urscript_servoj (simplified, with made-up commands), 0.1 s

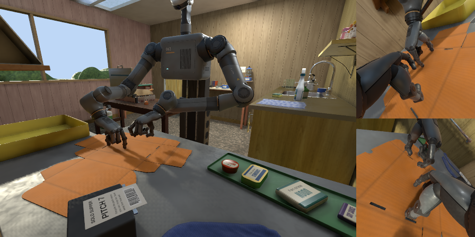R joints 29 24 -31 82 69 -78 -66, 536 -81 19, 1 1 -100, -11 99 1, 48, tips 17 2 124, 27 90 125, 6 44 75, -13 41 66. L joints 14 38 -64 113 -12 -54 62, 462 11 48, 18 -9 -98, -91 36 -20, 27, tips 17 -17 108, 27 -76 109, 6 -44 75, -13 -40 66. Torso joints 723. Base. Camera 964 526 339, -82 -51 -27, -53 85 1
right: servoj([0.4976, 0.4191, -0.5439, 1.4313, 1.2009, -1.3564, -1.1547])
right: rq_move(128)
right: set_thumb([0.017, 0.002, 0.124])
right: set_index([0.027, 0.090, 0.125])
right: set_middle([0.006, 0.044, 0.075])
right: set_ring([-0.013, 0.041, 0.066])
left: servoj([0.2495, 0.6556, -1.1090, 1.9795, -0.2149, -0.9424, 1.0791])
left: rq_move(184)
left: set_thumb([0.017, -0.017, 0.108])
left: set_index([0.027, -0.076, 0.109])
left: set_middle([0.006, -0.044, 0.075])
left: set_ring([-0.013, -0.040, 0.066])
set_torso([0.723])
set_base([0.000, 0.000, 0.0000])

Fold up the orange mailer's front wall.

right: servoj([0.4971, 0.4049, -0.5586, 1.3875, 1.1909, -1.3302, -1.1798])
right: rq_move(167)
right: set_thumb([0.017, 0.010, 0.124])
right: set_index([0.028, 0.092, 0.125])
right: set_ring([-0.013, 0.041, 0.067])
left: servoj([0.2920, 0.7470, -1.1300, 1.9964, -0.1171, -0.8161, 1.0052])
left: set_thumb([0.018, -0.016, 0.108])
left: set_middle([0.006, -0.045, 0.075])
set_torso([0.721])
